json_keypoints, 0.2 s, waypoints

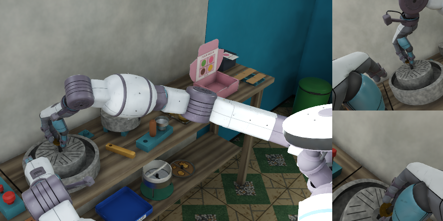R 1027 77 944, 1 0 -100, 96 -28 1, 30, tips 22 30 153, 30 79 155, 6 81 154. L 902 295 971, 22 -37 -90, -79 47 -39, 119, tips 21 14 152, 30 -130 154, 6 -130 154. Base. Camera 359 891 1722, 27 -79 -55, -94 -34 2
{"right": {"points": [1025.7, 76.1, 1064.0, 1002.9, 83.7, 943.8, 1050.8, 69.6, 944.2], "thumb": [21.7, 30.2, 153.4], "index": [30.2, 79.5, 154.6], "middle": [5.7, 81.5, 154.5]}, "left": {"points": [876.0, 340.0, 1079.1, 847.1, 328.1, 944.0, 957.1, 262.3, 997.7], "thumb": [21.5, 13.6, 151.9], "index": [29.9, -129.6, 153.6], "middle": [5.8, -130.2, 154.5]}, "base": [0.0, 0.0, 0.000]}

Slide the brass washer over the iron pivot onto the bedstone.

{"right": {"points": [1025.1, 75.8, 1040.7, 1009.3, 81.3, 920.6, 1042.9, 71.4, 920.8], "thumb": [22.5, 39.9, 151.8], "index": [29.6, 73.4, 153.2], "middle": [5.8, 78.4, 153.5]}, "left": {"points": [876.1, 339.8, 1079.1, 847.1, 327.9, 944.0, 957.1, 262.1, 997.7]}, "base": [-0.1, -0.2, 0.000]}
